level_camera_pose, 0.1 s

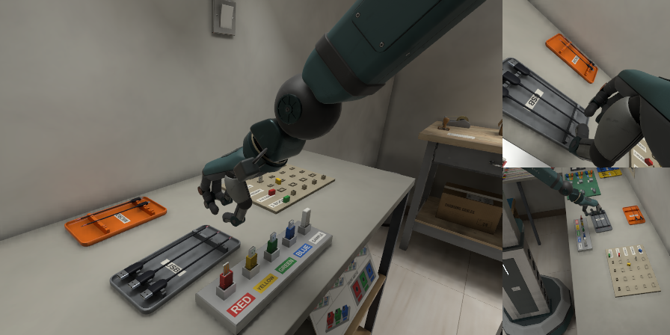R -37 242 406, -6 100 5, -73 -7 68, 6, tips 18 32 107, 18 62 108, 6 43 71. Base. Camera 328, 2 35 94, 100 -5 0
R491561352494600505427493568006t500500500i500500500m500500500 B500500500

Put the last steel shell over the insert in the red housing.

R481561360496600503427495568006m500500502
